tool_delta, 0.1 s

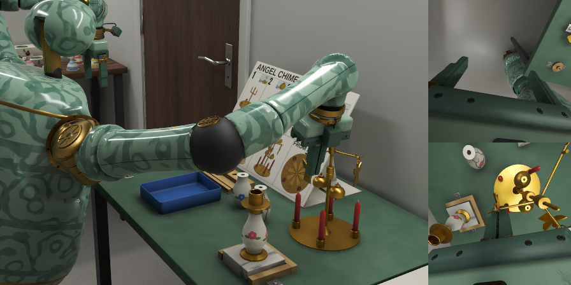R 208 463 1107, -8 98 19, 90 -1 44, 2. L -349 434 1714, 0 100 0, 54 0 -84, 110. Base. Camera 636, 0 35 94, 100 -1 0

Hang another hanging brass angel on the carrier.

R499500500500500500498 L500500500 B500500500
